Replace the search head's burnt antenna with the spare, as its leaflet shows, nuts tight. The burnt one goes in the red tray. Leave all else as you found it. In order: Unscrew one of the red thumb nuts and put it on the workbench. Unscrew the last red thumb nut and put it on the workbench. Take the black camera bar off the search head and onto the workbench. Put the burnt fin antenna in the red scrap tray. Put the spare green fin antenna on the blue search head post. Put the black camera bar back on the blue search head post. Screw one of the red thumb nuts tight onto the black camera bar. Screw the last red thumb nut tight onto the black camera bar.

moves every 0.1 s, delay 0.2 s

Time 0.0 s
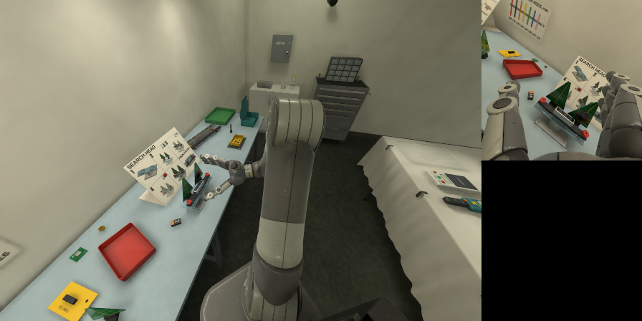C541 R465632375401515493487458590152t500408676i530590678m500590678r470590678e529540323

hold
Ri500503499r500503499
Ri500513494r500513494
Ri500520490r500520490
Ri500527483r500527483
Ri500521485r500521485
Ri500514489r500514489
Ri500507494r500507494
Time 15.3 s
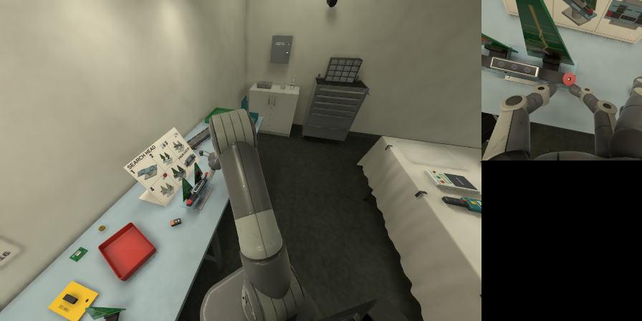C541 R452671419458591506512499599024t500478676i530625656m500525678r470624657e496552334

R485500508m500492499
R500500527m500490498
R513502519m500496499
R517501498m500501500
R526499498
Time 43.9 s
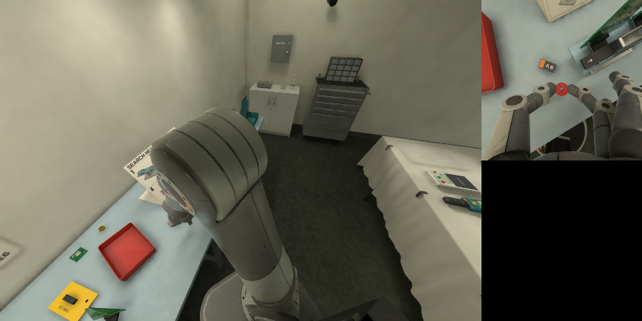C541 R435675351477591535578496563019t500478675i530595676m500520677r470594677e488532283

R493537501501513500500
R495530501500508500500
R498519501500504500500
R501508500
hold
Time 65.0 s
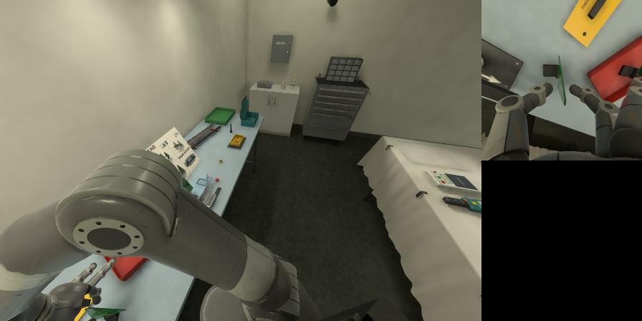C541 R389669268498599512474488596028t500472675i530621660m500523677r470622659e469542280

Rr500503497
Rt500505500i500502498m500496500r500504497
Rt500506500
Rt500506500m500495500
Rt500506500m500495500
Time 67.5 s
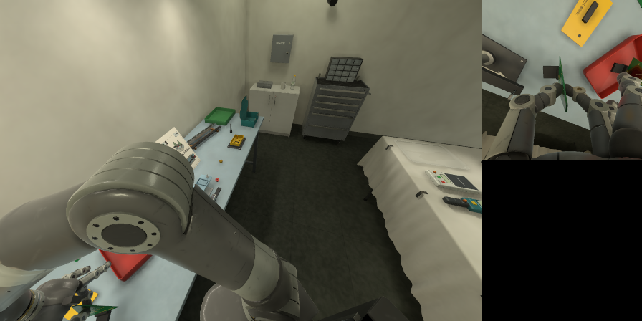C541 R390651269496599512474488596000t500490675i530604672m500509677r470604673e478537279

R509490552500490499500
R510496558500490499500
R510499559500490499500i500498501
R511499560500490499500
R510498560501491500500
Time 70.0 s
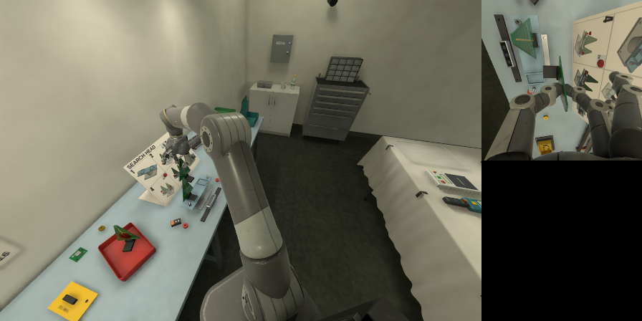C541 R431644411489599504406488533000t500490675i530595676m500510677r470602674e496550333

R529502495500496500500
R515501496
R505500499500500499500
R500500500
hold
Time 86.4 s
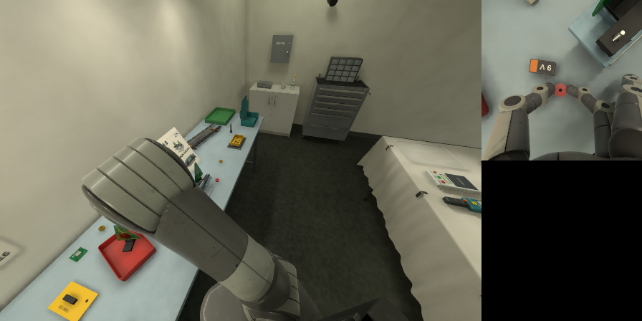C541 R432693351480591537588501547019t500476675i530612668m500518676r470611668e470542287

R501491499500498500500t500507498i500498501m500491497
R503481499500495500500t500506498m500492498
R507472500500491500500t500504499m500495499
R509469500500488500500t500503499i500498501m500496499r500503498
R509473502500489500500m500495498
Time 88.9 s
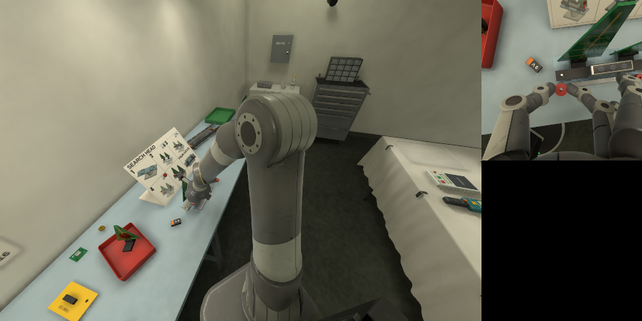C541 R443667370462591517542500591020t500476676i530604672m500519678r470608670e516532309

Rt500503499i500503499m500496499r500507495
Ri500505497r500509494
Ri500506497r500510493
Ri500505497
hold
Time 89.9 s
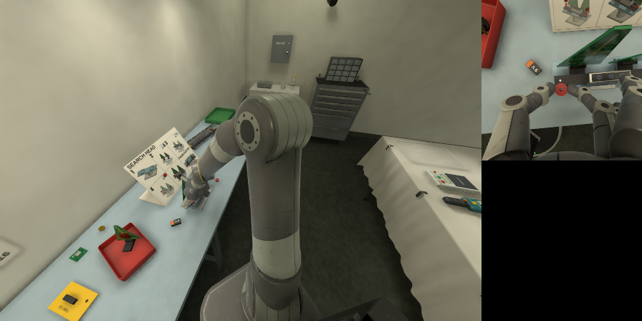C541 R439667372461591517541500591020t500476676i530609668m500520678r470614666e514533311

R498506501
R499508500500501500500
R499506499500508500500
R500501499501516500500
R500500499501518500500e483496484
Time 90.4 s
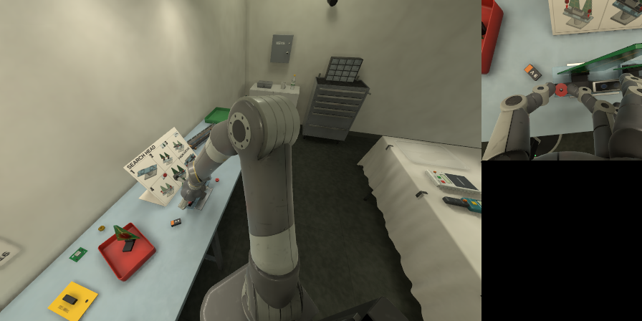C541 R437670372463591520548500588020t500476676i530609668m500520678r470614666e511535313

R500501499500517500500i500501500m500494498r500502498
R500501499500516500500i500499500m500493497
R499500499500516500500t500504499i500497502m500493497r500501499e483498484
R499500499500515500500t500505499i500495503m500492497r500501499
R500500499500515499500i500495503r500501499e482500485
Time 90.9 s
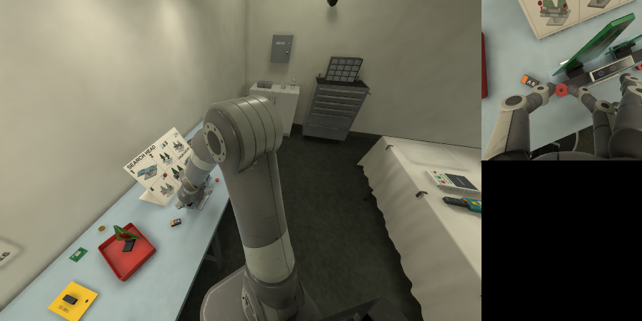C541 R437671372470591530571501570020t500477676i530608669m500520678r470612668e502533304

R499500499501516499500i500494503r500501499
R499500499501513500500r500502499
hold
hold
Rt500503499i500499501m500493498
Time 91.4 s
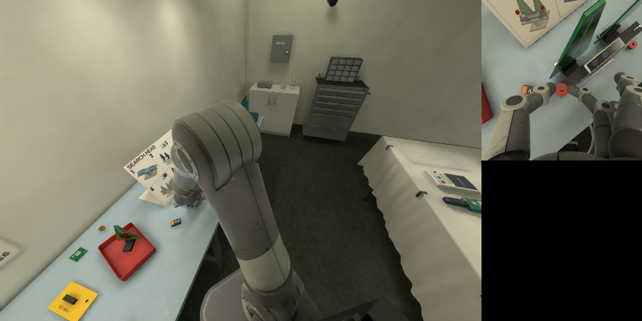C541 R436671372478590536586500552020t500477676i530602673m500520678r470610669e494533297

Rt500502499i500502499m500495498r500502498
Rt500501500i500501499m500497499r500501499
R501500500t500501500i500500499m500499500r500500501
R502499499500497500500t500499500i500499500m500501500
R503499498500492500500t500497500m500502500
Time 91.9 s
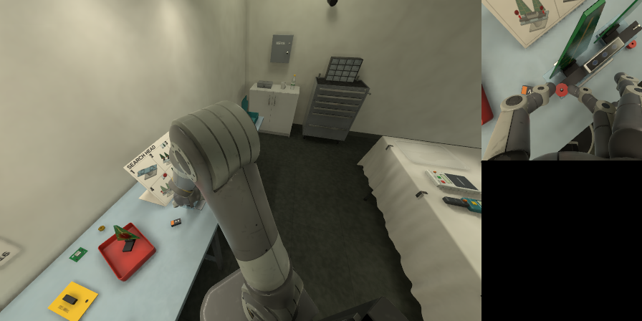C541 R436671371478590536585500552021t500476676i530602672m500521678r470612667e494533297

R506500497500489500500t500496500m500504500
R508501495500488500500t500494500i500506498m500505500r500503498
R508500494499488500500t500503499i500523485m500497499r500514489
R509499493499488500500t500509498i500518488m500490498r500512491
R509500496500490500500t500502499i500514489m500499500r500510491
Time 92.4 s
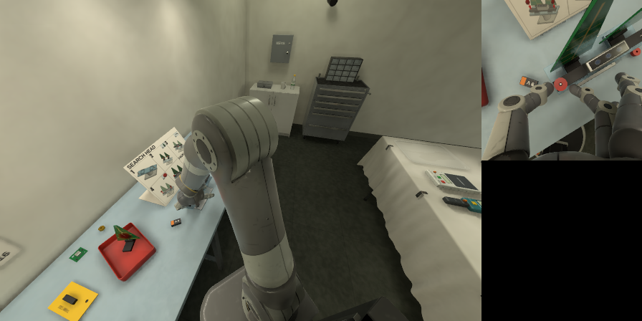C541 R440670369471591531574500568029t500472676i530611668m500525678r470614666e503532301

R508500503500494500500t500502500m500499500
R501501509m500502501
R489501512
R482501514
R486500523
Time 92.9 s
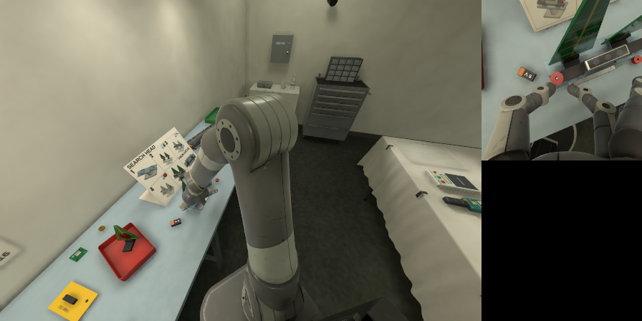C541 R440671371469591528566500575022t500476676i530624657m500521678r470624657e507532306

R489500519
R484499497t500507499
R484499479
R499500483t500504499
R515501490t500501500
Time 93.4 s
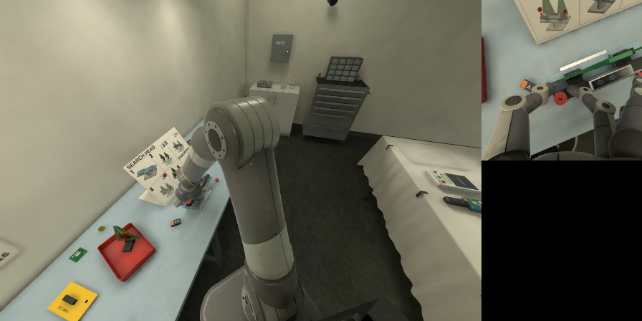C540 R432670371469591528566500575025t500477676i530624657m500526679r470624657e502534307

R518501481t500499500m500494498
R516500480m500492498
R520500503m500489497e510497498
R518500523m500490498e507501508
R498501520m500499500
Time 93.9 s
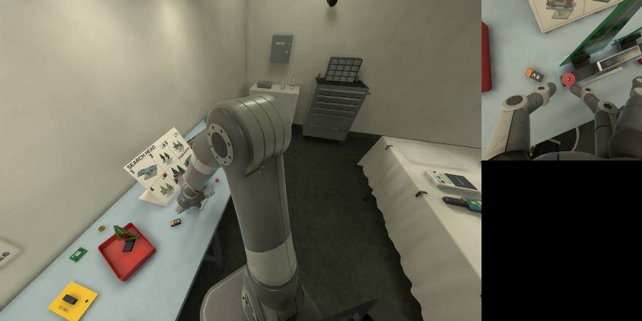C540 R441670368469591529566499575021t500477676i530624657m500521678r470624657e506531303

R482500512m500502501
R482500521
R487500519t500505499
R483499497t500507498m500501500
R483499479t500508498
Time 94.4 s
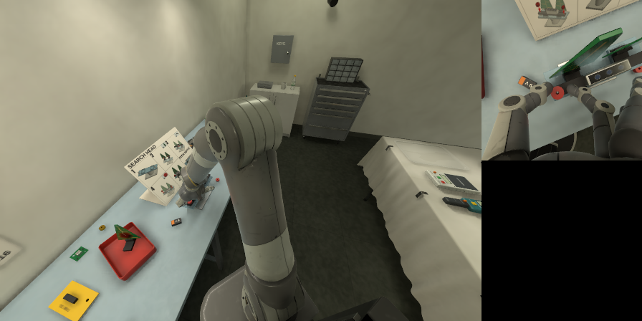C541 R436671376469591527566500575025t500472677i530624657m500520678r470624657e503534308

R499500483t500504499
R516501490t500501500
R519501481t500499500m500494498
R515500480m500492498
R520500502m500490497
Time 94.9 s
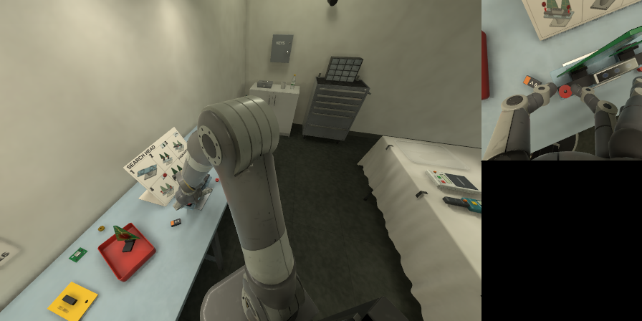C541 R436670367468591528566500575026t500478675i530624657m500528680r470624657e502532301

R518500522m500491497e507501509
R499501520t500499500m500499499e493504509
R481501512m500502501
R481499522
R487500520t500504500
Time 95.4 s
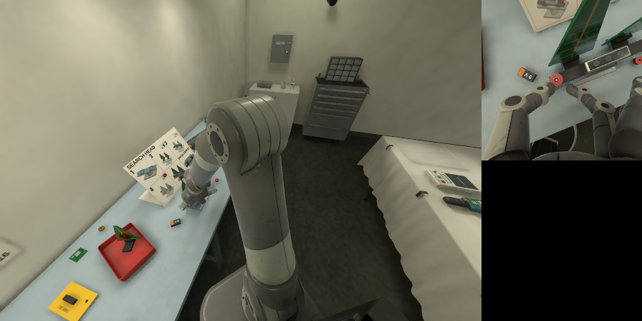C540 R439670372468591527566500575023t500473676i530624657m500519677r470624657e503533306

R484500497t500507499
R483499479t500507499
R498500483
R515501489t500501500
R519501480t500499500m500495498
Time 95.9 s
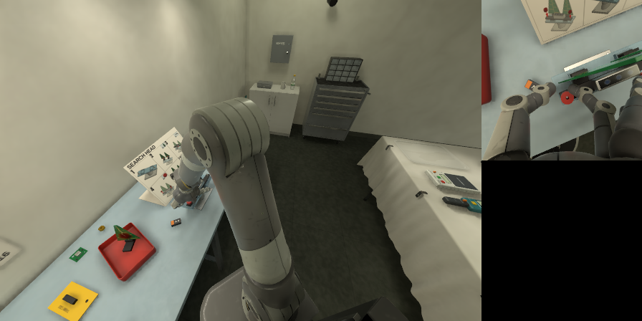C541 R433670371469591529566499575025t500478676i530624657m500526680r470624657e499533303

R516500480m500492498
R520500503m500489497e511498500
R518500523m500490497e506501509
R498501519m500499500e493504510
R481501512m500502501
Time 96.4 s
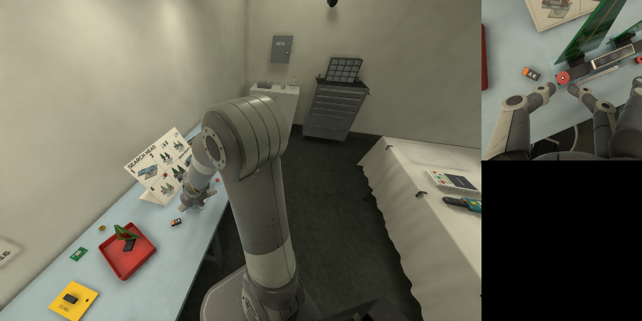C541 R442670370469591528567500575019t500476676i530624657m500519677r470624657e504532302

R482500521m500503501
R488500519t500505499
R484499497
R483499479t500508498
R499500483t500504499
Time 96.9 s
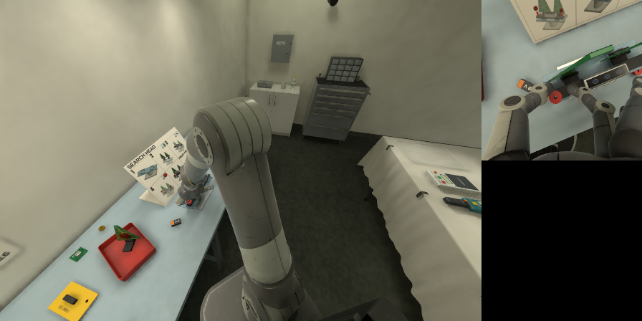C541 R432670373468591528566500575021t500476676i530624657m500521678r470624657e497534304

R516501490t500501500
R518502480t500499500m500494498
R513500477m500492498
R513500492t500498500m500489497
R514501508m500490497
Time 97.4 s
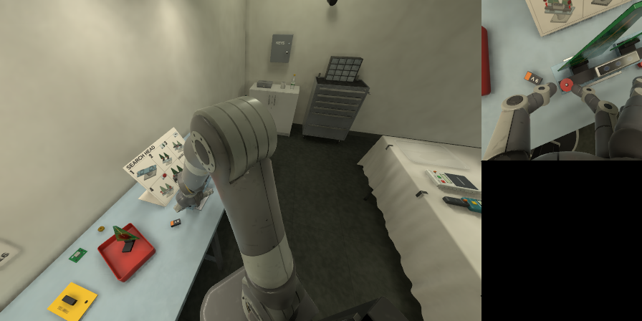C540 R438671365469591528567500575026t500478676i530624657m500527680r470624657e501531299

R510501508m500498499
Rm500502500
Rm500503501
hold
R501500503
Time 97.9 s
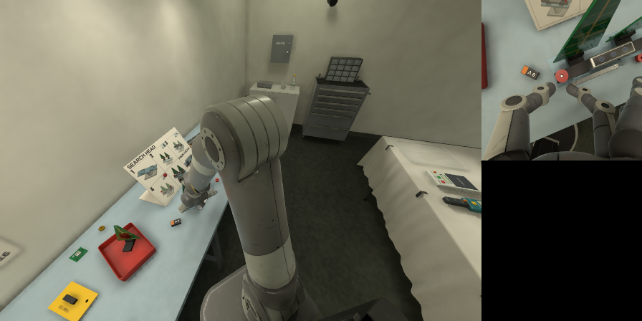C541 R442671367469591528567500575020t500477676i530624657m500520677r470624657e503531300

R503500507
R501500511
R490500512
R482500514
R485499523t500501500
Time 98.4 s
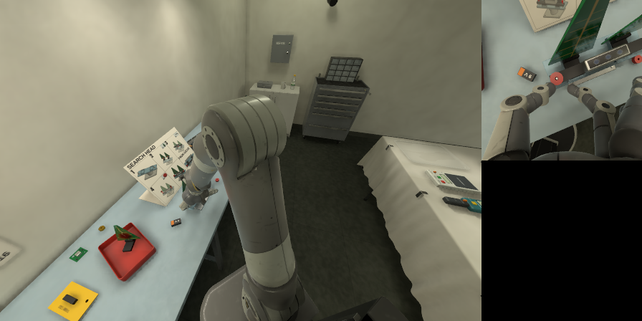C541 R440671371469591527566500575022t500476676i530624657m500521678r470624657e502532302

R489500519t500504499
R484499496t500507499
R483499479t500507498
R499500483t500504499
R516501489t500501500
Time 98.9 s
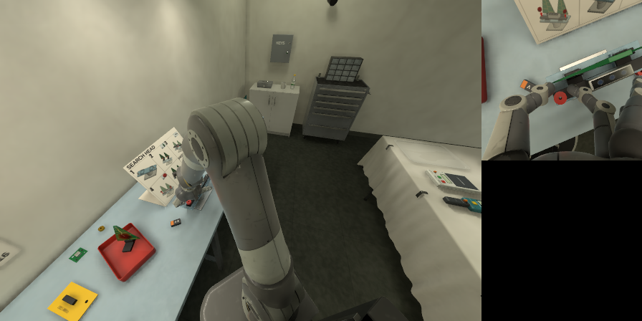C540 R432670372469591528566500575023t500477676i530624657m500523678r470624657e496534303

R519501481t500499500m500494498
R515499480m500492498
R520500503m500489497
R518501523m500490498e505502509
R499501520m500499500e491505508
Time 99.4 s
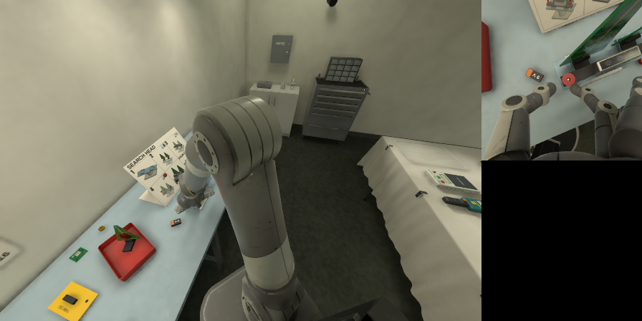C540 R441670368469591529567499575021t500477675i530624657m500521678r470624657e503531300

R481500512m500502501
R481500521t500501501
R487502519t500504500
R484500497m500501500
R483499479t500507499
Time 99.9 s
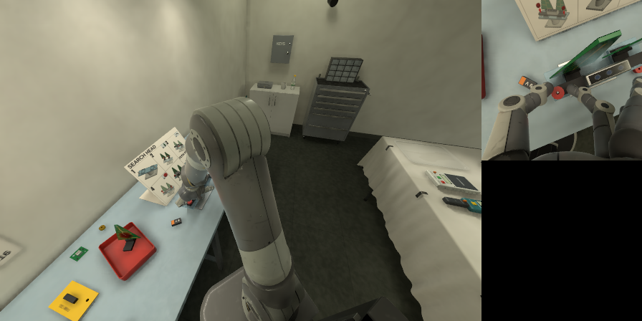C541 R436671376469591527566500575025t500472677i530624657m500520678r470624657e497534304

R499500483
R516502490t500501500
R519502480t500499500
R515499480m500493498
R520499503m500490497e510497500
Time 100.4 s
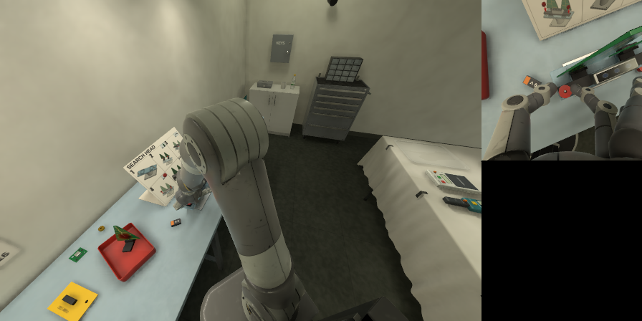C541 R436671367469591528566500575027t500478676i530624657m500528680r470624657e498532298

R519501523t500499500m500490497e505501510
R498502520m500498500e493505510
R481500512m500501501e485506507
R481500521m500503501e485507510
R488502519t500504499
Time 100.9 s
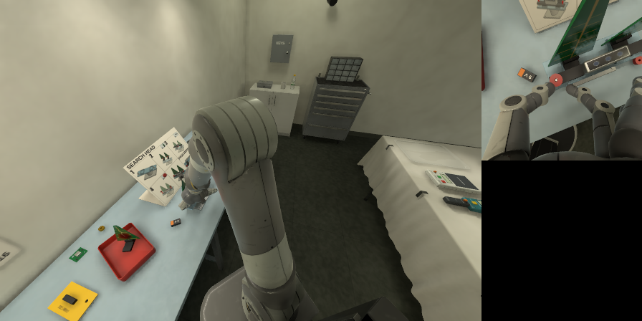C540 R438670373468591527566500575022t500473677i530624657m500519678r470624657e498533302

R484501496t500506499
R483499479t500507498
R498500483
R515501489t500501500
R519501480t500499500m500494498
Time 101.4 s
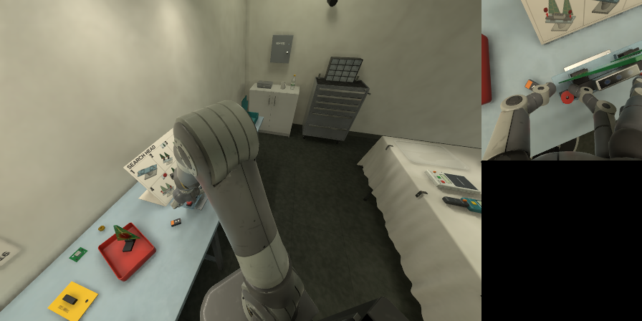C540 R433670371469591529566499575025t500478675i530624657m500526680r470624657e495533300

R516499480m500492498
R520500503m500489497
R518501523m500491497e504501511
R498502520m500499500
R481500512m500502501
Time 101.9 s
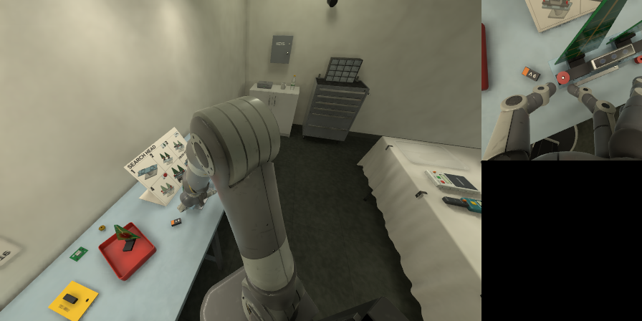C541 R442671371469591527566501575019t500476676i530624657m500518677r470624657e500532298

R481500521t500501501
R487502519
R484501497t500505499m500501500
R483500479t500506499
R499501483
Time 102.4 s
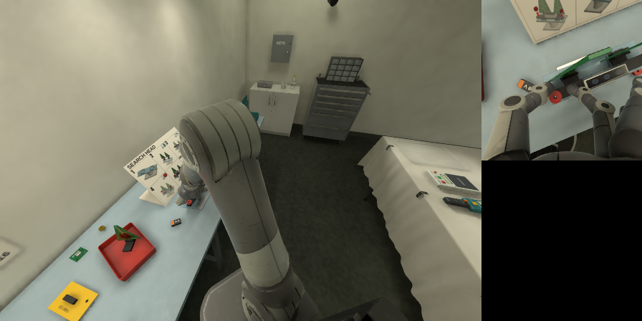C541 R432670373468591527566500575021t500476676i530624657m500520678r470624657e493534301

R515501489t500501500
R518501480t500499500m500495499
R515500480m500493498
R520500502m500489497e510498501
R519501522e505502510
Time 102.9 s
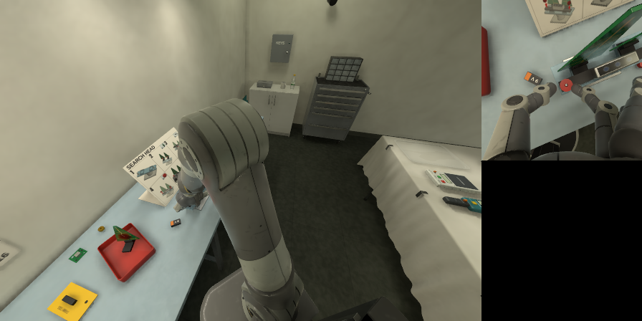C540 R438670366469591528566500575025t500477676i530624657m500526679r470624657e498531296

R498502520m500499500e493505510
R481500513m500502501e485506507
R481500521t500502500e484507510
R490502521t500496500m500507500
R496502504t500498499m500507500
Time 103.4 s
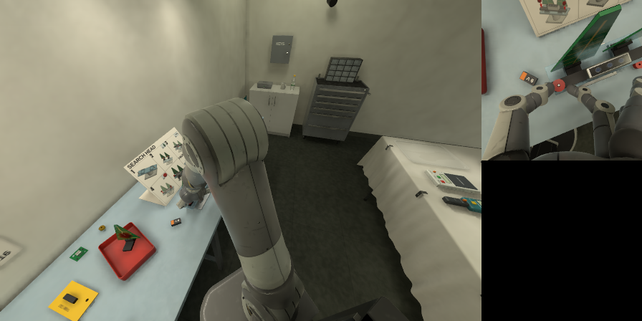C540 R437670375468591527566500575025t500472677i530624657m500520678r470624657e496533301

R497501489
R497501489
hold
hold
hold
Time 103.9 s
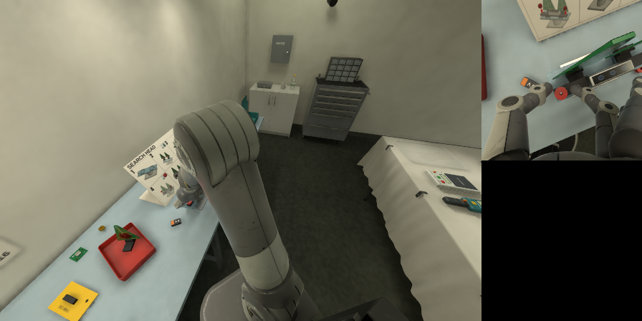C541 R435671373469591528567500575033t500471676i530624657m500527678r470624657e494534299

R502501498502490499500
R505502498503479498500e513500511
R506502498503478498500t500505500m500495500e512500511
R502501498501488499500t500508500m500493500
R500501499500497500500t500505499i500498502m500492498r500498502
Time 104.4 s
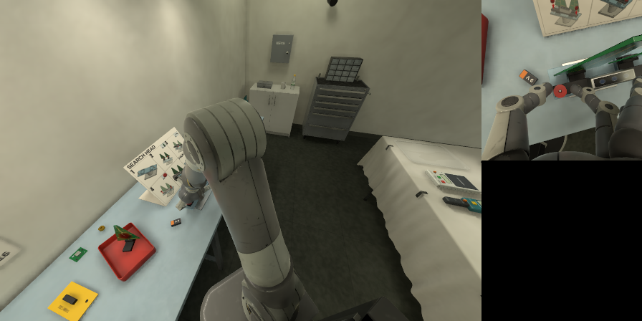C541 R437671372465591524547495588032t500471676i530624657m500526678r470624657e498533303

Rt500511496i500493506m500483493r500495504
R501501500500503500500t500516494m500475489r500493506
R500500500500510500500t500510496i500492506m500484494r500492506
R500499499500516500500t500505499i500492506m500493498r500492506
R500500499500519500500t500505498i500492506r500492506e487500485
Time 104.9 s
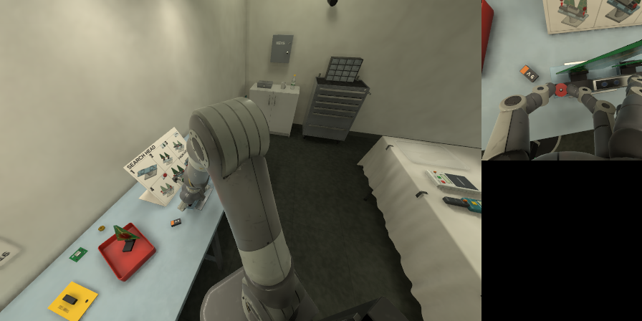C541 R437672372466591525550495586019t500477675i530617663m500519676r470618662e497533302

R500500499500519500500i500492505m500492497r500492505
R500500499500517500500t500507498i500492505m500488496r500492505
R499500499500517500500t500506498i500492505m500491497r500492505e480503482
R499501499500517500500t500507498i500492505m500489496r500492505
R500501499500518500500t500509497m500484494r500492504e476506479
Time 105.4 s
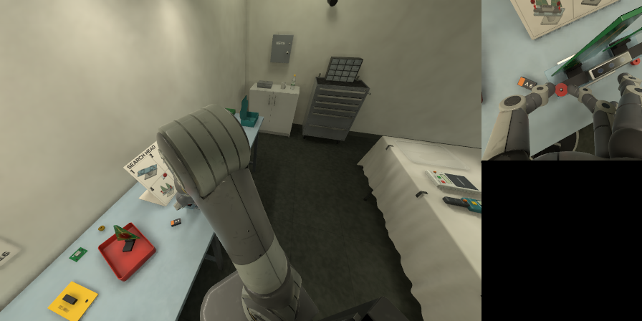C541 R437671372477591535578496562021t500476675i530604672m500520677r470604671e488534293

R499501498500519499500t500511496m500482492r500492504e474508477
R499501498500521499500t500513495m500479491r500494503
R499500499500519500500t500514495m500477490e475510478
R499500499501511500500t500515494m500476489
Rt500512496m500479491
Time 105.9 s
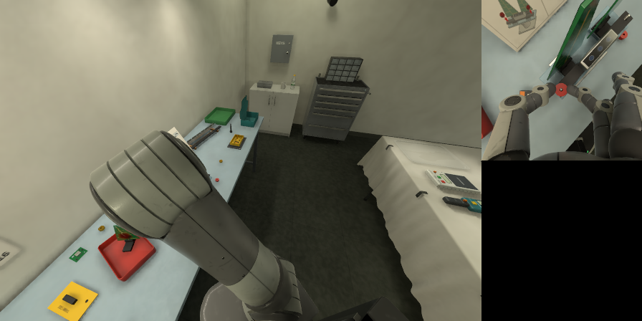C541 R437672371489591541594496534018t500478674i530599675m500519677r470595676e476538282

Rt500514495m500476489
hold
Rt500511497m500481493
R500500500500501500500t500503499m500494498
Rt500499500m500501500
R500500500499494500500t500498500m500502500
R501500501499486500500t500497500m500503500
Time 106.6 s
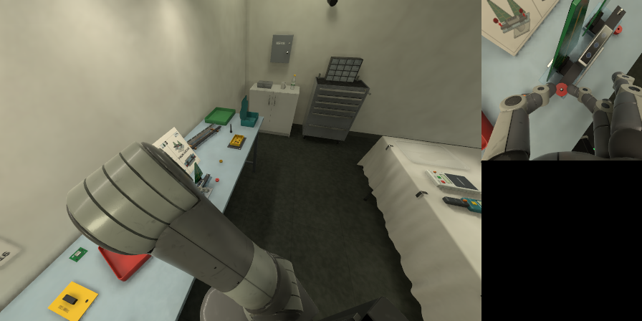C541 R436672371491590542595495531019t500477674i530599675m500520677r470595676e474539280

R502500501500483500500t500497500e521491518
R501500500500483500500
R501500500500484500500
R502499502500484501500i500505497m500501500r500506497e522494519
R501499501500484501500
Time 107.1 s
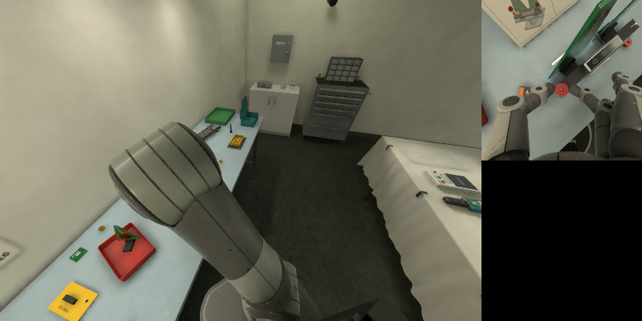C540 R437672371481591538584495555027t500474675i530599675m500524677r470595676e485535290

R500500500500484500500i500504498
R500500501499484500500m500501500
R501500502499484500500e517499517
R501500501500484501500
R500500500500484501500e512501513
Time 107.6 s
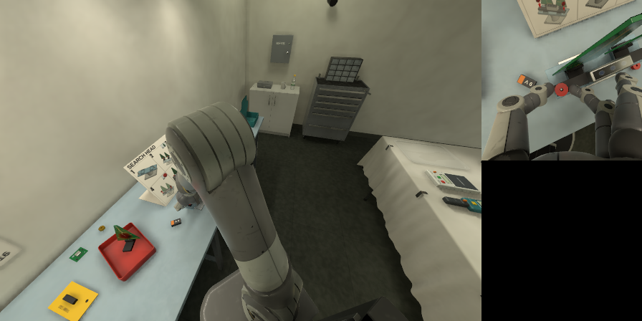C541 R437672372470591530563495578027t500474675i530604672m500524677r470600674e495533300

R501500502499486500500t500503501i500520485m500496501r500524483
Rt500509501m500490501
R500500500t500509501i500516487m500490501
Rt500501499i500504496m500497498r500505496
R500501500500504500500t500509495i500497503m500484492r500498502
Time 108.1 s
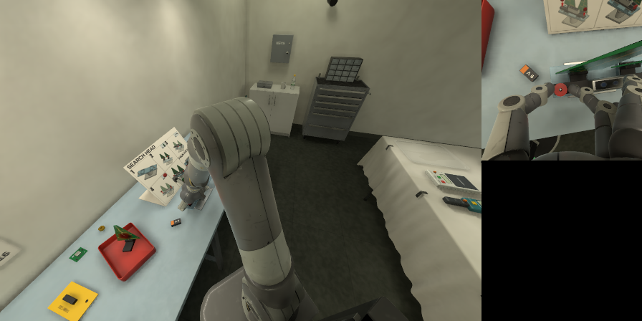C541 R437671372464591523544495590021t500476676i530621660m500520678r470621660e498533303

R500502500500511500500t500518491i500492506m500470484r500495504
R500500499500516500500t500519491m500472486r500492506
R500500499500518500500t500518493i500492506m500475489r500492506e486500485
R500500499500519500500t500516494i500492505m500476490r500492506
R500500499500518500500t500519493i500492505m500473487r500492505e482501482
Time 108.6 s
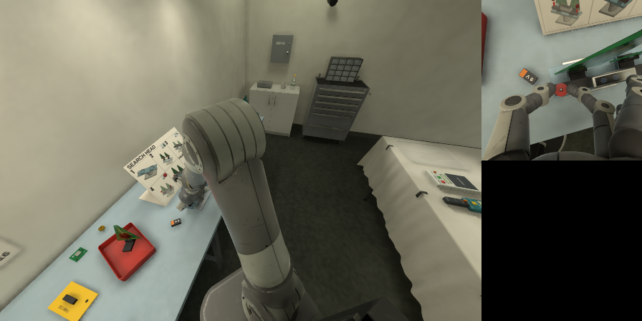C541 R437672372469591528559495580018t500478674i530615664m500519677r470617663e494533299

R499500499500517500500t500521492i500492505m500468485r500492505
R499500499500517500500t500523490i500492505m500465481r500492505
R499500499500518500500t500524490i500492505m500464481r500493504e476506479
R499500499500520500500i500491504r500493504e475508478
R499500499500522500500i500493503r500493504e473510476
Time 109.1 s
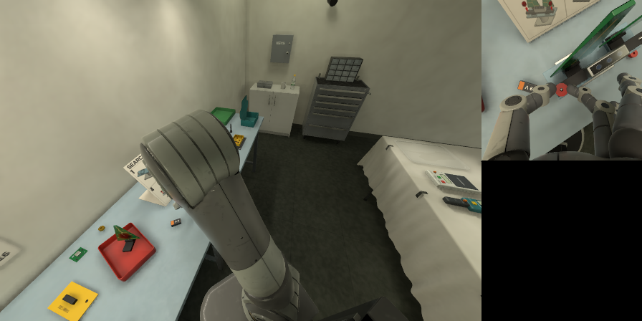C541 R436672371479591537582496557018t500478674i530604672m500519677r470605671e483535288

R499500499500519500500
R500500500500511500500t500523490i500498501r500495503
R500500500
hold
hold
